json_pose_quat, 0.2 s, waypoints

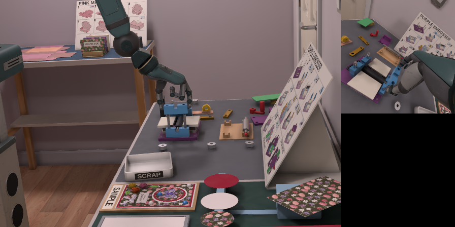R 232 -515 112, 16 -1 -99, 8 -100 3, 44, tips 14 7 124, 15 86 125, 6 45 62. Base. Camera -1347 -866 591, 93 22 -30, 20 -98 -8
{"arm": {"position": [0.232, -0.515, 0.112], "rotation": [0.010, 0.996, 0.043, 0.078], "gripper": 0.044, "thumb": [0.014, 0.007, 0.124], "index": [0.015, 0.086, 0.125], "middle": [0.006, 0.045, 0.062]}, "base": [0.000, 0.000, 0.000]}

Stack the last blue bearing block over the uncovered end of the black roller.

{"arm": {"position": [0.232, -0.515, 0.104], "rotation": [0.010, 0.996, 0.044, 0.079], "gripper": 0.029, "thumb": [0.015, 0.032, 0.122], "index": [0.017, 0.060, 0.122], "middle": [0.006, 0.045, 0.063]}}
